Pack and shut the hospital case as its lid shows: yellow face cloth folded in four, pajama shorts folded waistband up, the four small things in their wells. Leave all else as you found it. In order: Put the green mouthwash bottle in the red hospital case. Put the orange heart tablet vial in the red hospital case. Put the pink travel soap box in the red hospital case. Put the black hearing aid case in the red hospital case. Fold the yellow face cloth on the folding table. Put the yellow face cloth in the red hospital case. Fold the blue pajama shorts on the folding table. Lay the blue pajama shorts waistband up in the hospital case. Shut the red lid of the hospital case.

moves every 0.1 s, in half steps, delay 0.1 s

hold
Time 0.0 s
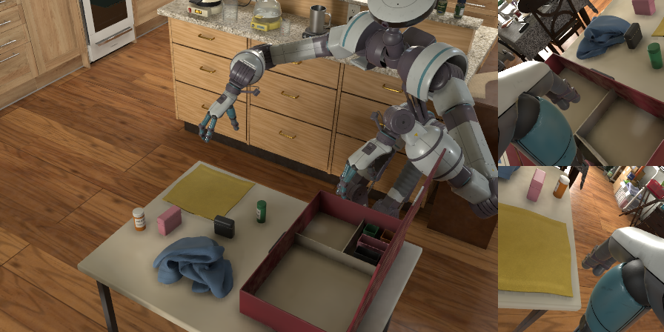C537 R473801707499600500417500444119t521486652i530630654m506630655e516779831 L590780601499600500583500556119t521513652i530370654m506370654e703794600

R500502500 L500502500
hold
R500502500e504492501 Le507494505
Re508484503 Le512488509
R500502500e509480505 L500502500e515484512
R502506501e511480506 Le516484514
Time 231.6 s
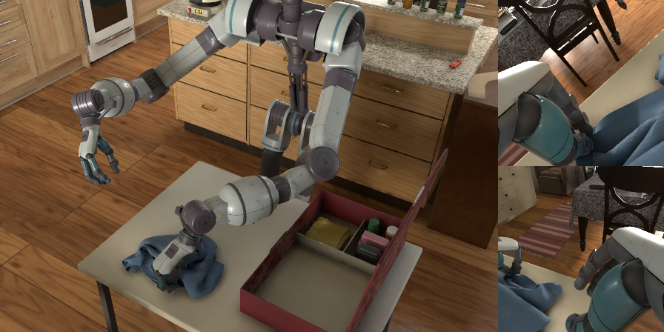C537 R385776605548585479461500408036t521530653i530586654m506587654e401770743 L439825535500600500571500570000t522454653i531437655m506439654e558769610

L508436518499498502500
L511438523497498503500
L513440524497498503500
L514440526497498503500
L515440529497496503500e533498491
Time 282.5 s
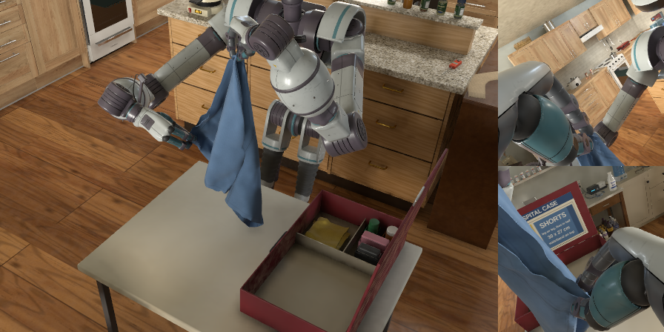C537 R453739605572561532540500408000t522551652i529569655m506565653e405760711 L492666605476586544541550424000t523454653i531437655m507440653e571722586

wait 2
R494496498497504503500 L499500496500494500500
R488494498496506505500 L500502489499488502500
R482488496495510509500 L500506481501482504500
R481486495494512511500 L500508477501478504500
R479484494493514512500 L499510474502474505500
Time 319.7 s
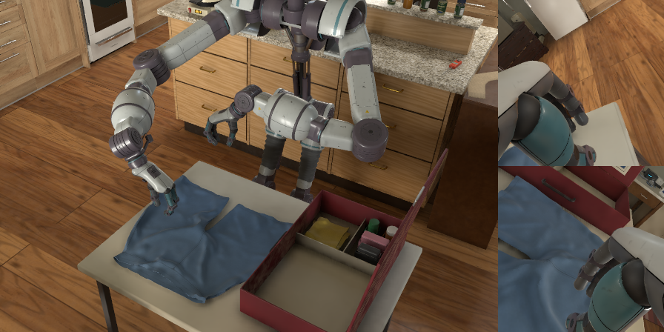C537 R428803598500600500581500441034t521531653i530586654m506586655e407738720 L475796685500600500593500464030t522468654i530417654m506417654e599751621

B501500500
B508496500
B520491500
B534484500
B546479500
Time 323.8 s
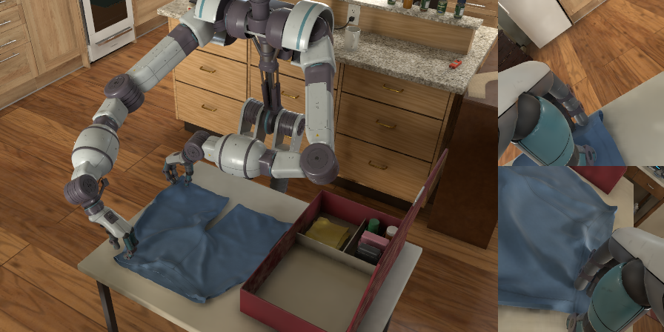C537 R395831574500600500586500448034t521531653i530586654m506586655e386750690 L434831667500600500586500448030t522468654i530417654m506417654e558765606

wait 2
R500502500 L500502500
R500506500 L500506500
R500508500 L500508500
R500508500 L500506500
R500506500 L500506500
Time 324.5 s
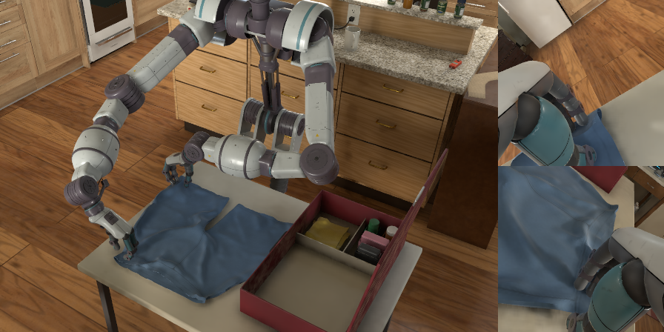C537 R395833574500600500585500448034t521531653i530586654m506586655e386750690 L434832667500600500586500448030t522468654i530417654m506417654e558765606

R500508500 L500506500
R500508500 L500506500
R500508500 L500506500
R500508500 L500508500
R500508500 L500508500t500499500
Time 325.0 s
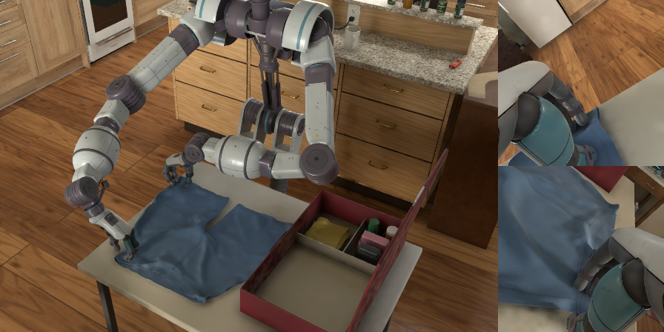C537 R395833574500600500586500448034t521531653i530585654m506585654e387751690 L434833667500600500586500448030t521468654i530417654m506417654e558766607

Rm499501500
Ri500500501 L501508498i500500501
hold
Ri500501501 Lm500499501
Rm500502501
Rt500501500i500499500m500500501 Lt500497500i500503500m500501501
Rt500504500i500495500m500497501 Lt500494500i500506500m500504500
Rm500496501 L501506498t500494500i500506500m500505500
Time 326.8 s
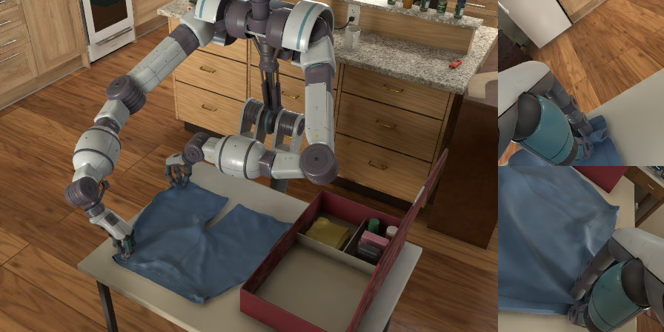C537 R395833574500600500586499448006t522543653i530569655m506570654e387751690 L433833667500600500586500448003t521458654i530437655m506434655e558766607

Rt499505500i500494499m500496500 Lm500506500
R497510501t500505500i500493499m500495500 Lt501489497i500505498m500502498
Rt500506500i500498499m500495500 L501508498t502477493i499513495m501505496
Rt500502499m500494500 Lt504468488i499519492m501508495
R497510501t500504499i500496499m500499499 Lt504466487i498521490m501509495
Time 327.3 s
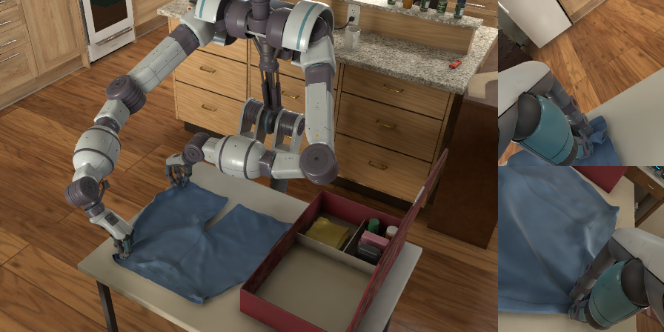C537 R395833574500600500586500448000t521545654i530566655m505565655e387751690 L434833667500600500586500448000t520456654i528438655m506437654e558766607

Rt501515495i500489497m501496497 L501506498
R496508501t502526491i499482494m501493496 Lm501508496
Rt503533486i498478490m501490495 Li498520491
hold
hold
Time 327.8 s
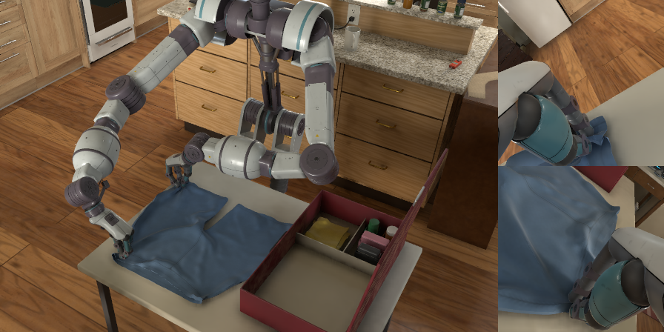C537 R395833574500600500586500448000t521547654i532561654m506564654e387751690 L434833667500600500586500448000t519455653i529439654m506438653e558766607

R497508501t504532487
hold
L501508498
R498508499
R498510499
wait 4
L499506497
hold
hold
hold
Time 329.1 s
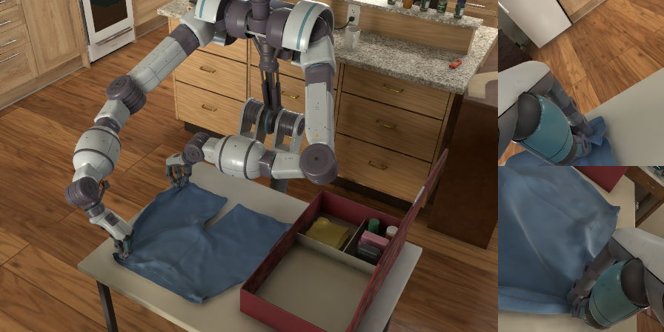C537 R395833574500600500586500448000t520548653i532560654m506564654e387751689 L434833667500600500586500448000t519455653i529439654m506438653e558766607

L501508498
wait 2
R500500500 L503496497
R503490497499500502500 L506482494501500498500
R506476494 L510464491m500508496
R511464493497502501500 L514450490499500497500
R513460494 L520446490
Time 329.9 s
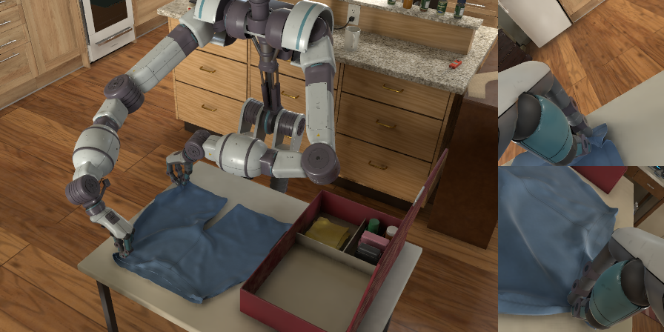C537 R396829573499600499585500448000t520549653i532560654m506564654e385750691 L435827665501600499586499448000t519455653i529439654m506439653e560763605

R515462495 L523446489m501508496
R519464490500500500500 L522448485499500497500
R521466488 L525452484
R522468487497500501500 L530454481499500496500
R521466488e492482499 L531454479e526460482
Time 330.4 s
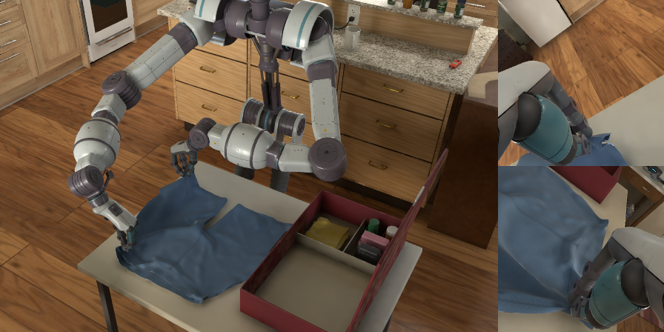C537 R401819570498600498585500447000t520549653i532560654m506564654e383747691 L442814661503600498586497448000t519455653i529439654m506439653e566755600

R524466487497502501500 L532454482
R524468487 L533458478499500497500
R526474486 L535460479
R527472484498500499500 L534460476499500496500
R528470482497500501500 L536462477
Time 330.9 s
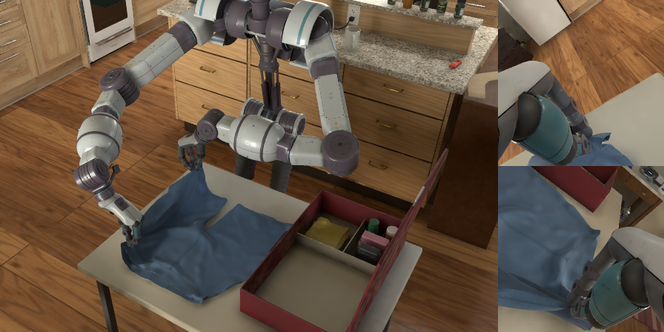C537 R407811567498600496585500447000t520549653i532560654m506564654e382743689 L451802655504600497586495448000t519455653i529439654m506439653e574746597

R527474484 L538464477
R529474483497502501500 L541464474499500497500
R529474483 L542464473
R529478483 L541468474499500496500
R529478483e506484483 L542470473
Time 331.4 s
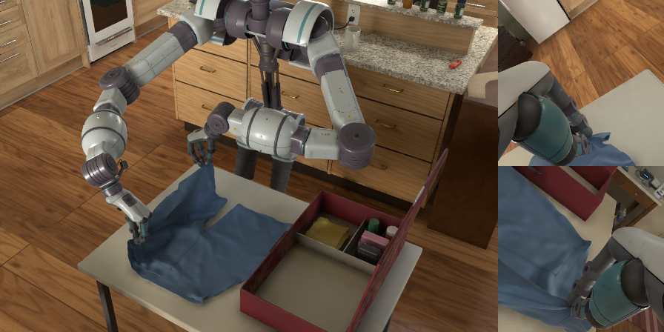C537 R414804562497600495584500446000t520549653i532560654m506564654e384740686 L461793649506600496585493448000t519455653i529439654m506439653e585738596

R530480481497500501500 L542472473499500497500
R532480482 L544474473499502497500
R534484482 L546476472e547464504
R533484480499502502500 L547478470499500497500
R533486480 L548480468
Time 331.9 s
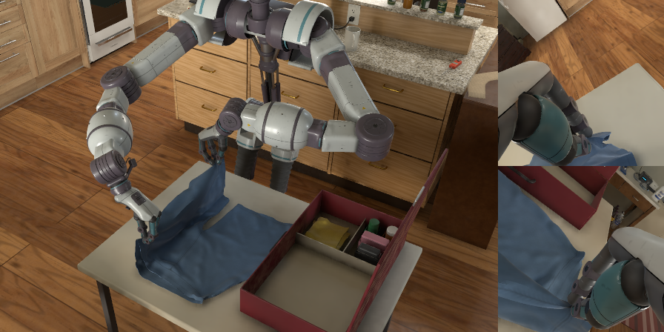C537 R422799557496600494584500445000t520549653i532560654m506564654e386737682 L473786642507600495585491448000t519455653i529439654m506439653e598730597

R535486481497500501500 L547484470499500496500
R527488484 L539488476
R519492488 L527490484
L513496492
hold
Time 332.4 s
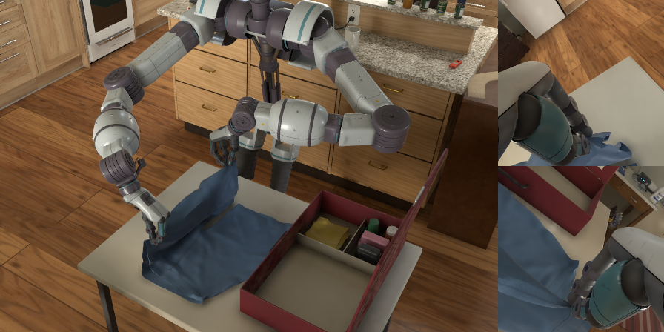C537 R429797554495600493584500445000t520549653i532560654m506564654e389737679 L481783636509599495585490448000t519455653i529439654m506439653e608726600

hold
R500500500
hold
hold
hold
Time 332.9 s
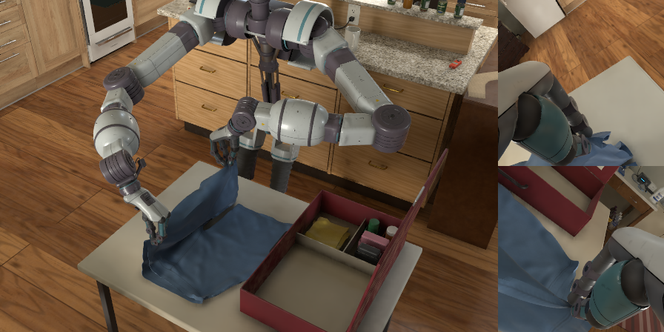C537 R429797554495600493584500445000t520549653i532560654m506564654e389737679 L481783636509599495585490448000t519455653i529439654m506439653e607726600

hold
hold
hold
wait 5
R508502496 L511502493
R516502491499502502500 L522504485
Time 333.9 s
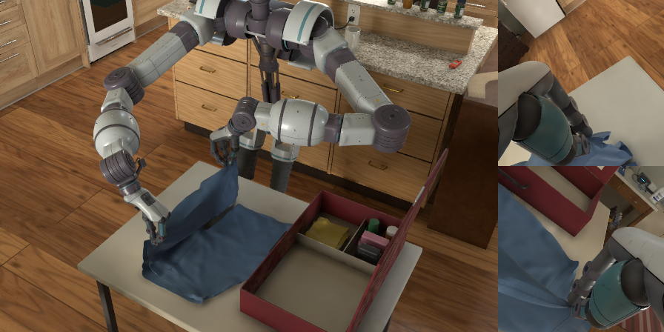C537 R429797554495600493584500445000t520549653i532560654m506564654e389737678 L481784636509599495585489448000t519455653i529439654m506439653e608726600

R527504484 L536506477498498499500
R535504481 L546508474
R537506479497500501500e524496481 L551510470499500497500
R537508479e522496480 L549512469499500497500
R532510477497502501500 L547516470
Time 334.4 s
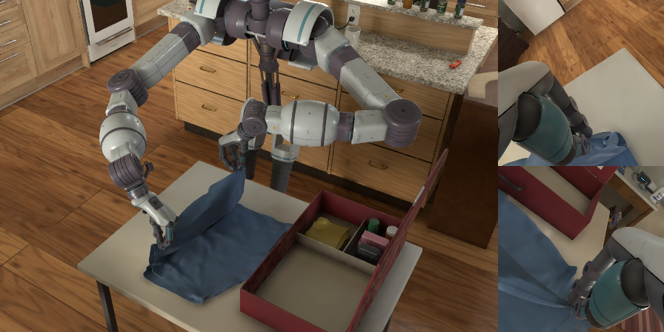C537 R436798549494599492583500445000t520549653i532560654m506564654e394736674 L492786630510599494585488448000t519455653i529439654m506439653e620722606

R532520482 L546526472499500497500
R532520482497502501500 L545526469497500497500
R533516480 L544526471
R532522482497500501500 L543530475499500497500
R529522483497500501500 L543532475499500497500
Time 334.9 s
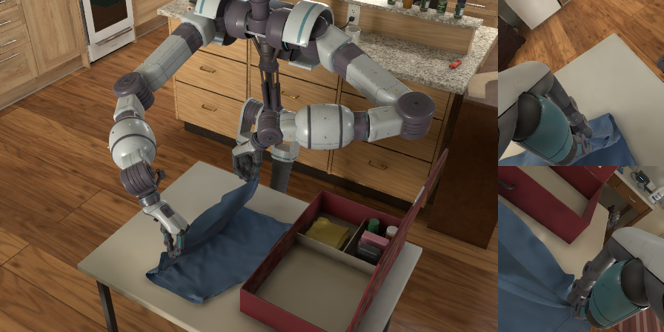C537 R444802544494599491583500444000t520549653i532560654m506564654e402739669 L503792622512599493585486449000t519455653i529439654m506439653e630720612

R529522483 L541532474499500497500
R528524482497502501500 L541534474499500497500
R528526482 L539538476499500497500e521486514
R527528484497500503500 L539540476497500497500e519490513
R526530486497500503500 L536540477497500497500
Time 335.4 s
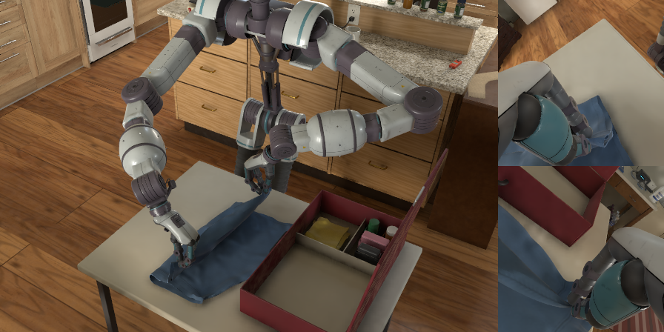C537 R452809540493599489582500443000t520549653i532560654m506564654e409741665 L514801616514599492584484449000t519455653i529439654m506439653e636718617

R526532486 L535542479
R524532487497502501500 L533544478499500497500
R524532487e530506487 L531544479499500497500
R519534488e529506489 L530548481
R519534488497500501500 L528548482499500497500
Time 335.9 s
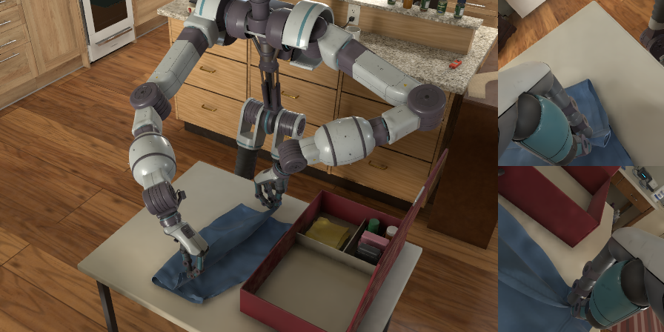C537 R458817536491599488582500443000t520549653i532560654m506564654e417744662 L523812610516598491584482449000t519455653i529439655m506439653e639718619

R519540490497502501500 L526552486497500497500
R518540492e527508491 L522550487
R512530491497500503500e519496490 L517540489
R506522494e513496492 L513530492499500497500
R505512498e508500496 L507516498
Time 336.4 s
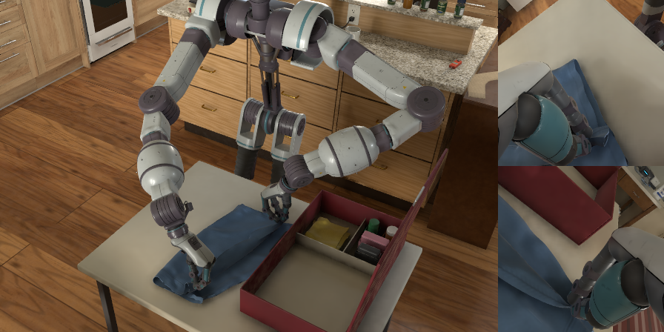C537 R462826534490598486582500442000t520549653i532560654m506564654e423745660 L528824606517598490584480449000t519455653i529439655m506439653e639721620

hold
L500498500
hold
hold
hold
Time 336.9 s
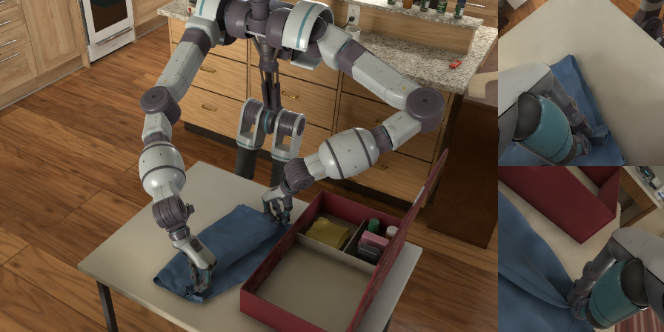C537 R462827534490598486582500442000t520549653i532560654m506564654e423745660 L529826606518598489583479449000t519455653i529439655m506439653e639721620

R500500500
L500500500
hold
R500504500 L500506500
R503510499 L500512500
R503514499 L503516499
R503512497 L503516499
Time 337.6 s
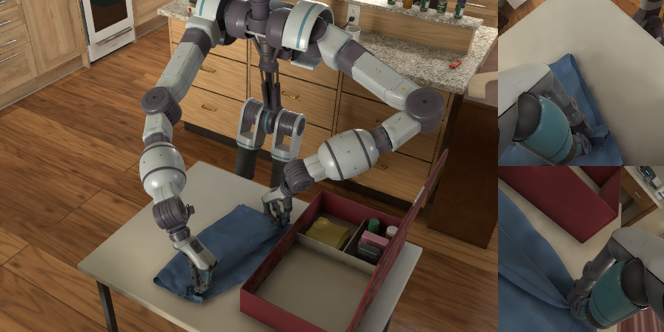C537 R463829534490598486582500442000t520549653i532560654m506564654e425746660 L529828606518598489583479449000t519455653i529439655m506439653e638722620

Ri497483492
L500504500
hold
hold
hold
Rt507529488
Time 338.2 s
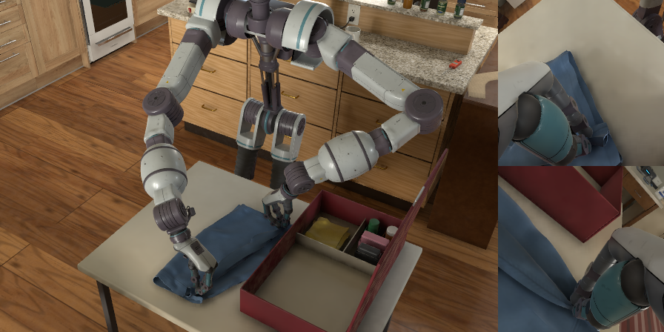C537 R463829533490598486582500442000t518549653i528561654m505565654e425747660 L529829606518598489584479449000t519455653i529439655m506439653e638722620

Rt506518493i501490496m501497498 Lt505479492i500511495m501501498
Rt504498498i501509500m500510500 Lt503498498i501490501m500487501
Rt504483500i502520501m500518500 Lt503512500i501480501m500479502
Rt503480501i501523500m500517501 Lt503516500i500479500m500480501
Ri501517500m500511501 Lt501514501i500485499m500489500
Rt500494500i500507499 Lt500505500i500494499
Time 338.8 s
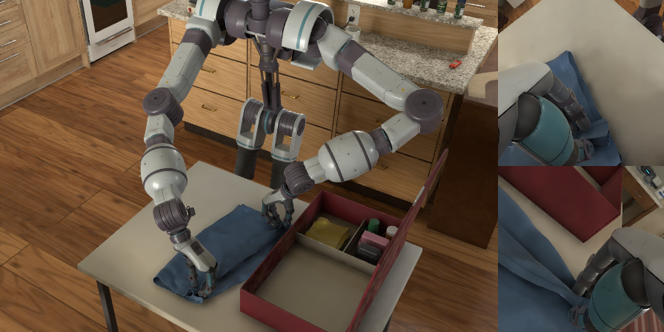C537 R463829533490598486582500442029t521533653i530582655m506583654e425747660 L529829606518598489584479449028t522466653i530418655m506417654e638722620

Rt500499500i500501500m500501500 Li500499500
hold
Li500501500
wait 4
R503490499 L502490501499500502500
R505476498 L502476501
